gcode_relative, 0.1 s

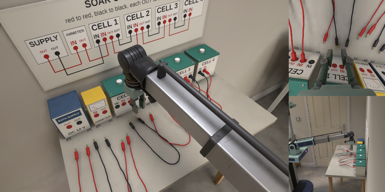R 872 140 96, 0 0 -100, -26 97 0, 25. Base. Camera 441 306 629, 64 -29 -72, -47 -88 -6

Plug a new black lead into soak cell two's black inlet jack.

G91 G1 X-1.0 Y0.0 Z-10.0 A0.0 B0.0 C0.5 S24.5
